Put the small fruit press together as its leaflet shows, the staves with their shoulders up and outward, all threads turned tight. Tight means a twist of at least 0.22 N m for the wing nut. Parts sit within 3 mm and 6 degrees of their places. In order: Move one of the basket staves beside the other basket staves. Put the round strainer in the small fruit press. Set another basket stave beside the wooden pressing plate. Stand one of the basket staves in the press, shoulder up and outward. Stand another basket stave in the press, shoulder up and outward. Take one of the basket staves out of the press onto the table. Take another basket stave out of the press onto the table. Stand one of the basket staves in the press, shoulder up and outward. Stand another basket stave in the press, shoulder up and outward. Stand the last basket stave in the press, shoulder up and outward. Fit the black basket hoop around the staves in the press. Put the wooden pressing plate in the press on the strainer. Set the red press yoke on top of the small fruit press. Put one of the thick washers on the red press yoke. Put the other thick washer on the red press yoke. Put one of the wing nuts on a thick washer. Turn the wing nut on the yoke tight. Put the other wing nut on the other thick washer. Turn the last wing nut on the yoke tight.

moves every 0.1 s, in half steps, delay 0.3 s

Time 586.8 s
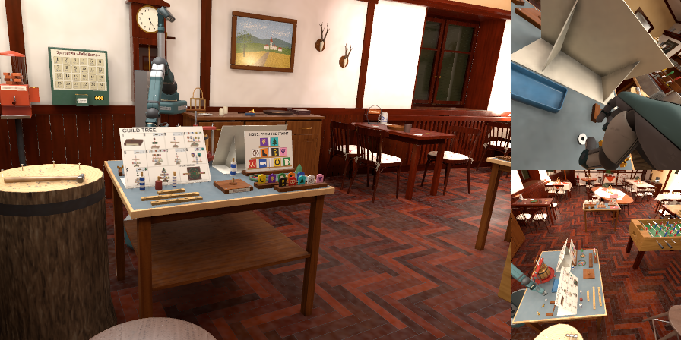C515 R359621759500600501503501400020t517523607i517571608m506544574e352501841

R494514496498500501500
R496508497
hold
hold
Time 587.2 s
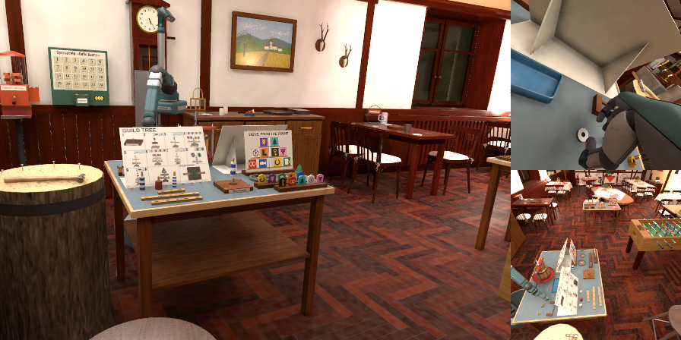C515 R355629756500600500501500400020t517522607i517572608m506544574e351507839

hold
R503518501
R505536502
R508542503
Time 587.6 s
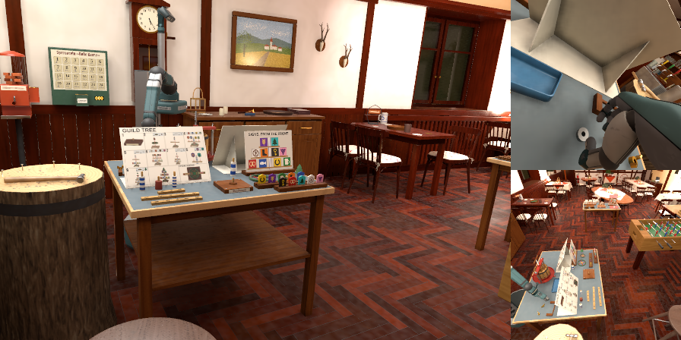C515 R355630756500600500501500400020t517522607i517572608m506544574e351508839

R508536503
R504522504
R503506501500500500500
hold
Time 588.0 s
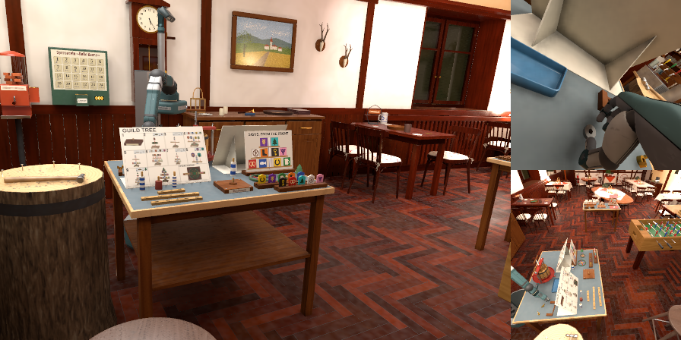C515 R356637756500600500501500400020t517522607i517572608m506544574e351514838

R500502500t500505500i500495500
hold
Ri500495500
Ri501495500
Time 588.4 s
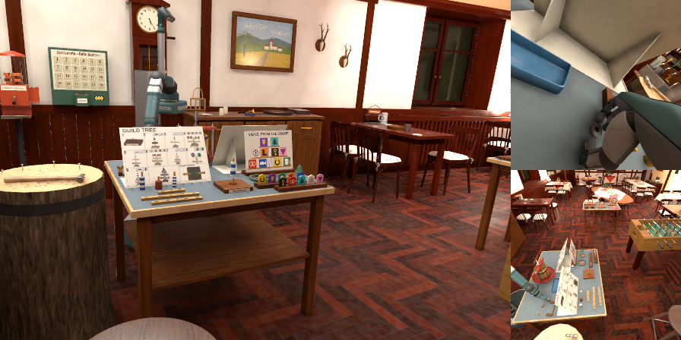C515 R356638756500600500501500400020t517522607i517572608m506544574e351515838

Rt500501500i501495500
Rt500501500i500495500
Rt500502500i500495501
Rt500499500i500499500
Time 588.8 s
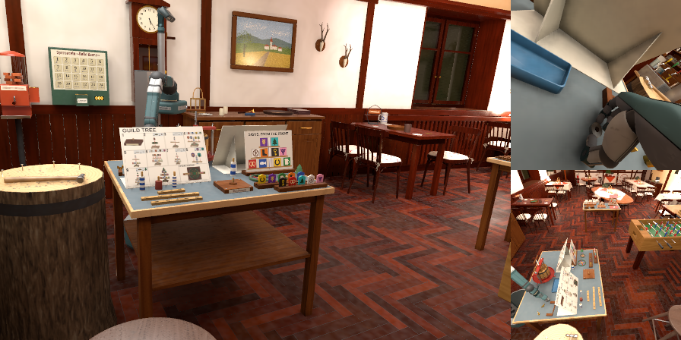C515 R356638756500600500501500400012t517527607i518566607m506544574e351515838

Rt500502499i500498499m500500499
Rt500504497i501496497m500500497
R500496500t501505498
R500476500t500506498i501494498m500500497
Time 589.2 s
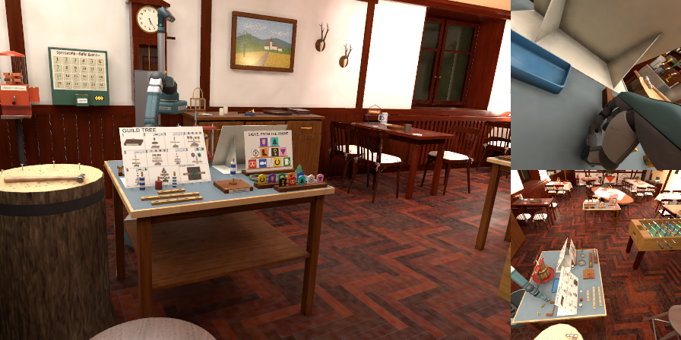C515 R356638756500600500501500400011t517527607i518563608m506543574e351515838

R503452501m500500497
R509432505500498500500m500500497
R516422510500496500500i501493497m500500497
R526414516500494500500
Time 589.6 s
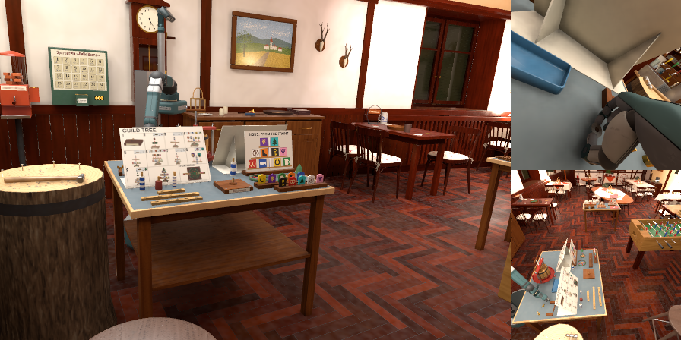C515 R356635756500600500501500400009t518529606i518563608m506544571e351510839

R534408523500494500500m500500497
R539404525502494499500
R539404525502492499500
R539404525502492499500m500500497
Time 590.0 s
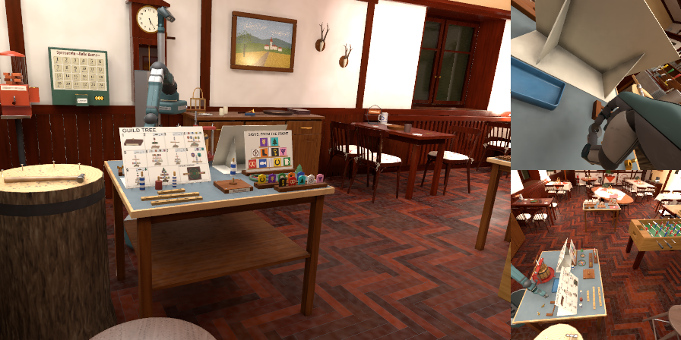C515 R360618759500600499504499400009t518530606i518563608m506544567e354494844

R538404528502492499500
R538404528502492499500
R537404529502494499500m500501499
R537402529502494499500
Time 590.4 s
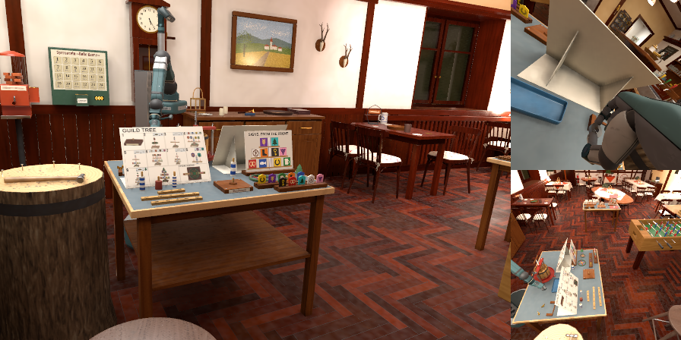C515 R368597765500600500509500400009t518530606i518563608m506544564e357477854

R537402529500492500500
R539404530500492500500
R545410532502492499500
R553418536503488501500
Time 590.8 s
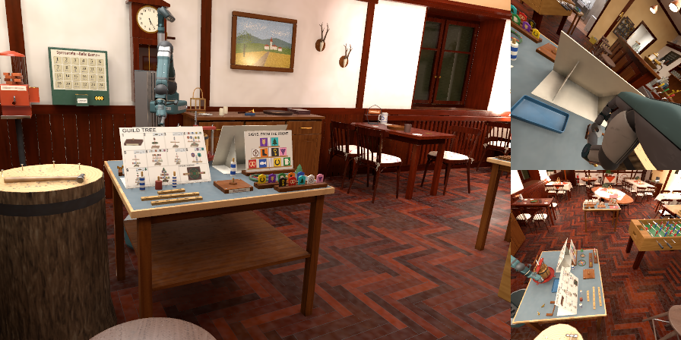C515 R376576771500600499514499401009t518530606i518563608m506545563e359464867

R564426540503486501500
R576440545502484499500
R585454550500482500500
R589470554500480500500
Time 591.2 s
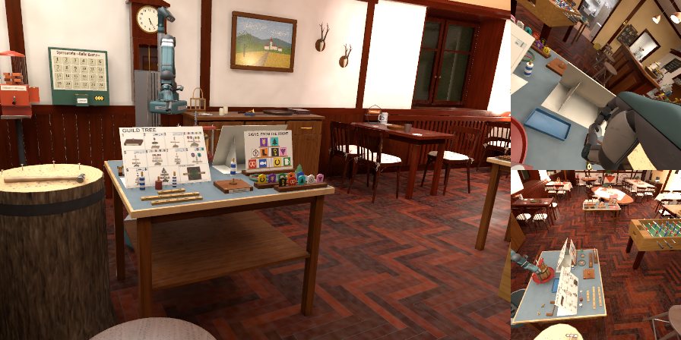C515 R385558779500600500522500402009t518530606i518563608m506545563e360455879

R591480558502480499500
R593490561502480499500
R592496564502480499500
R589500568500478500500
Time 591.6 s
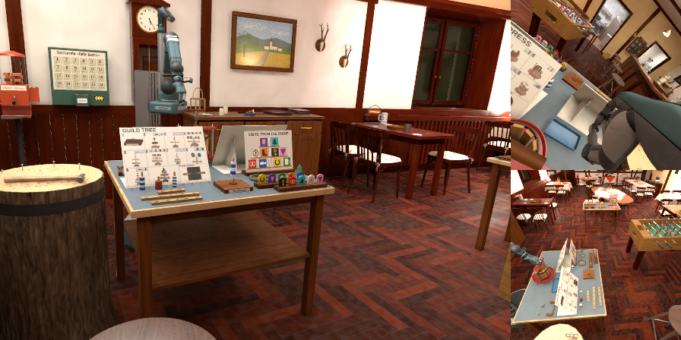C515 R402549790499600500535500406009t518530606i518563608m506545563e363451888

R585502572500478500500
R581510574502480499500
R577518576501480497500
R569540573499480498500
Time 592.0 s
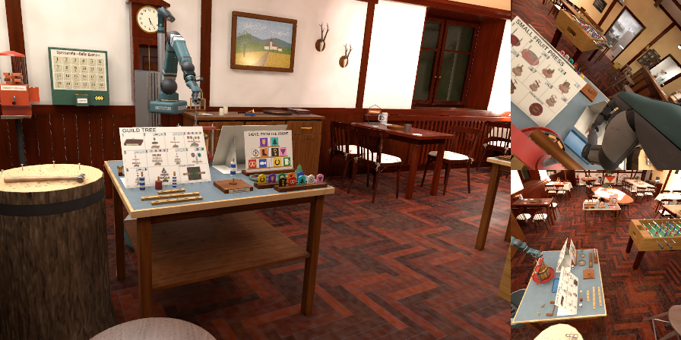C515 R420548804499600500550500413009t518530606i518563608m506545563e367449894

R559560565500482500500
R541578547502488499500
R525586528502494499500
R512572514t499504498i502492496
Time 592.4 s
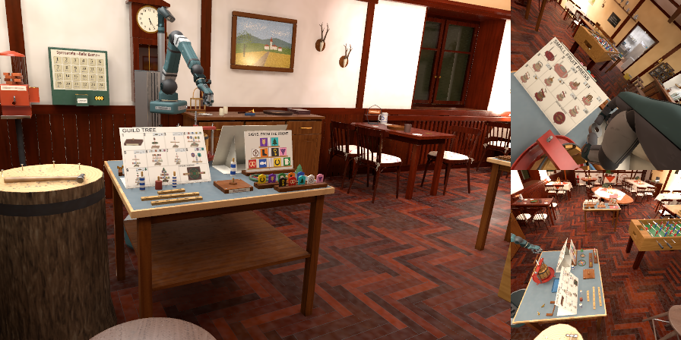C515 R434554820500600499562500422009t518530606i518563608m506545563e371450896

R504546504
R501524502
R501512502
hold
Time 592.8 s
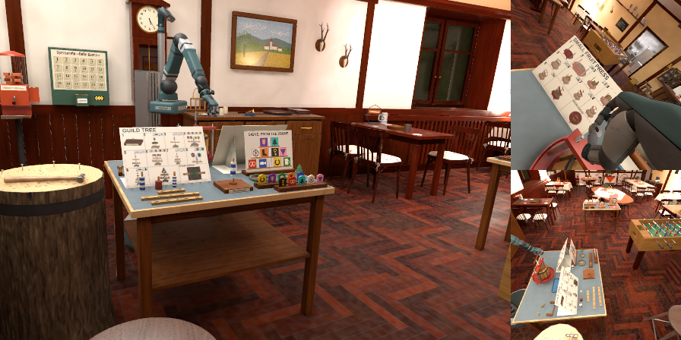C515 R439570825500600500565500424009t518530607i518563608m506545563e378454890

R500502500
hold
hold
hold
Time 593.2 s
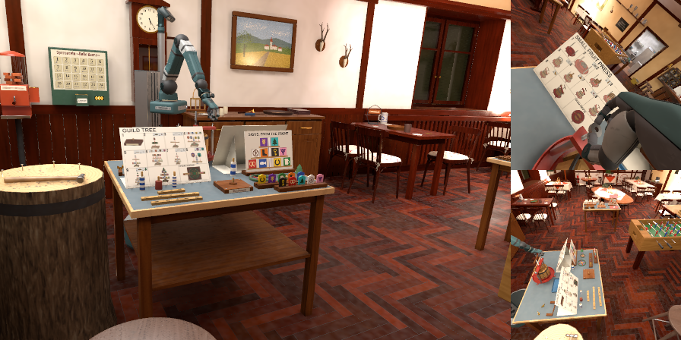C515 R439573825500600500565500424009t518530607i518563608m506545563e379455889

hold
R499510498
R498518496
R498520496
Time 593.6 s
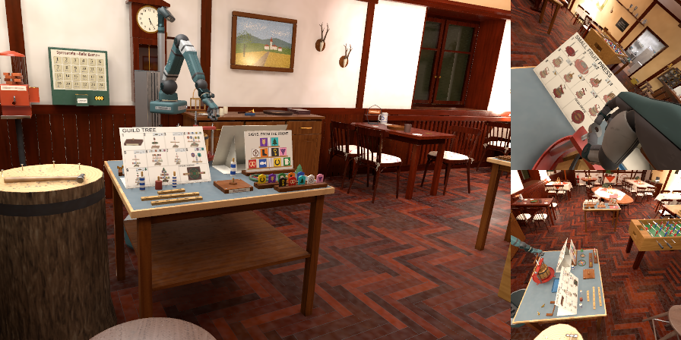C515 R439573825500600500565500424009t518530607i518563608m506545563e379455889

R498516496
R499510498
hold
R500500500
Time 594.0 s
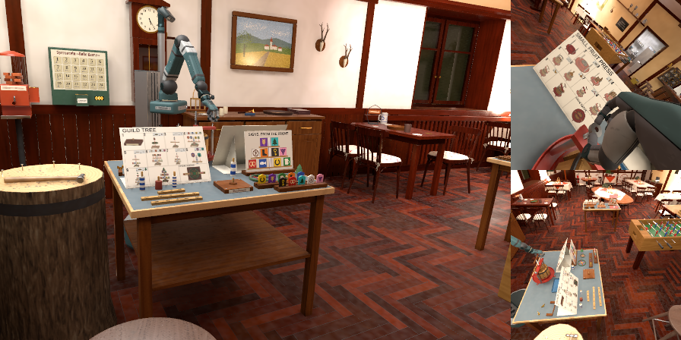C515 R439576824500600500565500424009t518530607i518563608m506545563e380456887

hold
hold
R498500501
R498502501
